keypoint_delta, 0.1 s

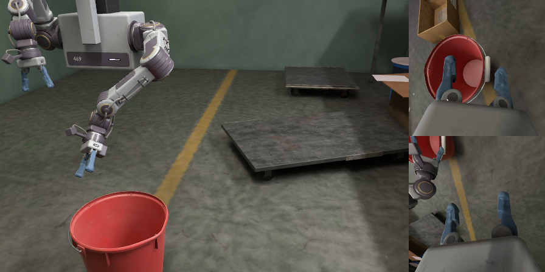R -554 285 1105, 11 99 -13, -99 11 6, 72. L -379 509 931, -15 64 -76, -63 53 57, 72. Base. Camera 872, -1 39 92, 100 2 0

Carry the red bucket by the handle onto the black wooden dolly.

R500500500500500501500500501 L473566534556491463542454492
